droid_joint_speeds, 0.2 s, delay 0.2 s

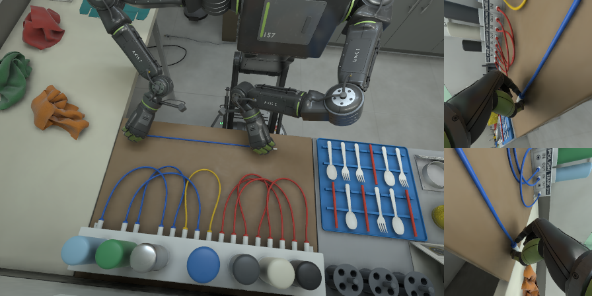R joints 69 87 -111 125 4 -70 60, 353 -488 13, -1 -65 -76, 100 -1 0, 8, tips 15 30 124, 15 64 126, 7 43 74, -10 41 66, -22 39 59. L joints 79 -10 -116 98 53 -115 99, 356 1 13, 0 64 -77, -100 1 1, 3, tips 15 -34 123, 16 -60 124, 7 -44 72, -10 -40 64, -21 -39 58. Torso joints 457. Base. Camera 724 -156 810, -40 -1 -92, -9 100 3

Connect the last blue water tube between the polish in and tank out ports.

[0.00, 0.00, 0.00, 0.00, 0.00, 0.00, 0.00, 1.00, 0.005, -0.005, 0.001, 0.000, -0.016, -0.003, 0.000, 0.000, 0.000, 0.000, 0.000, 0.000, 0.000, 0.000, 0.000, -0.01, -0.01, 0.00, -0.01, 0.00, 0.00, 0.01, 1.00, 0.005, -0.023, -0.010, 0.005, 0.018, -0.011, 0.000, 0.000, -0.005, 0.000, 0.000, -0.005, 0.000, 0.000, 0.000, 0.000, 0.000, 0.000, 0.00]
